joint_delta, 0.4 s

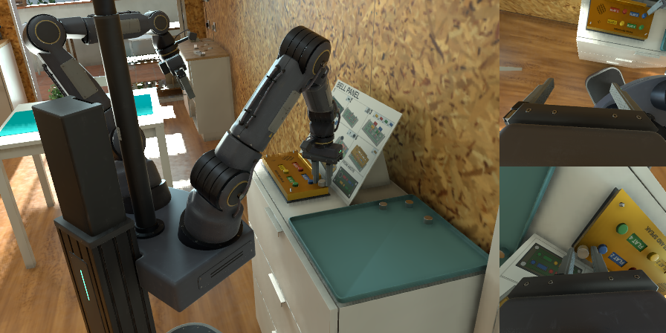R joints 2 35 4 102 -31 48 -163, 467 -212 864, 0 0 -100, -12 99 0, 31. L joints 1 -15 13 111 -11 71 -19, 336 212 1123, 27 -15 -95, -50 -86 0, 110. Torso joints 487. Base. Camera -556 -875 1493, 66 62 -43, 66 -75 -7

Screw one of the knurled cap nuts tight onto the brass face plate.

R505501506500496501475469 L500500500500500500500500 B500500500
